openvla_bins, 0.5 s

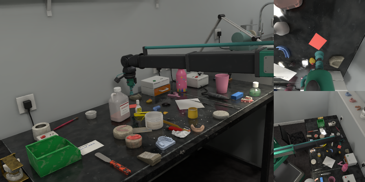R -30 17 1428, 9 95 30, -82 -10 56, 40. Camera 519, -8 -95 -30

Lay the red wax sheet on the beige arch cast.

131 151 131 128 128 128 255
